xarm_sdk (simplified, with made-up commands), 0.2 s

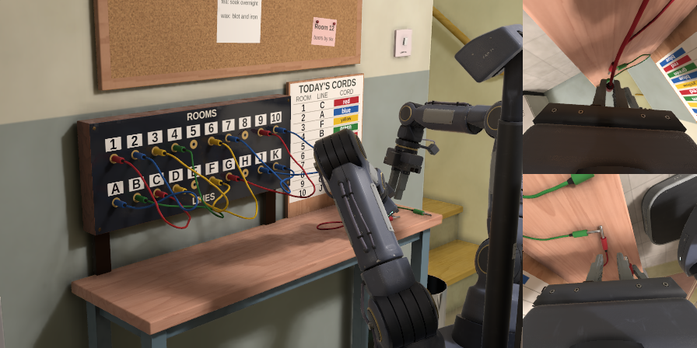R 475 -335 83, 8 24 -97, -95 31 0, 25. L 450 -256 59, 34 -78 -53, 82 -3 57, 12. Base. Camera -703 1314 630, 70 -67 -24, -69 -72 0
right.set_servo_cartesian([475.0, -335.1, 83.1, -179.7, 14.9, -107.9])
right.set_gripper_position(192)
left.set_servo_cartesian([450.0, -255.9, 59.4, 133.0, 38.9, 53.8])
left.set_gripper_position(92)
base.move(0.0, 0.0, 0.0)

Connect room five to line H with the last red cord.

right.set_servo_cartesian([475.2, -335.2, 83.5, -180.0, 14.9, -107.8])
left.set_servo_cartesian([439.1, -242.1, 60.1, 133.0, 38.9, 53.8])
left.set_gripper_position(0)
base.move(0.1, -0.1, 0.0)
